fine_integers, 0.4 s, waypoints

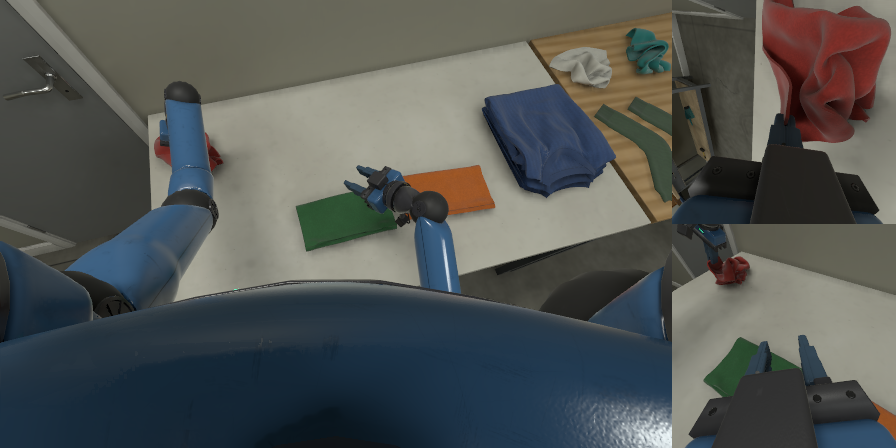R 467 -52 991, 61 61 -50, 76 -63 15, 41. L 580 458 913, -14 45 -88, 20 -86 -47, 3. Base. Head 0 69. Camera 86 0 1653, 36 0 -93, 0 -100 0
46674,-5163,99117,-22068,-11518,-13669,4051,58047,45839,91295,-26396,-3098,1280,323,0,0,0,-17,12014

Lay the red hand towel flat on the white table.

46860,-5769,99910,-21890,-11268,-13733,4051,58144,44150,95517,-26655,-547,-684,293,0,1,3,-17,12009
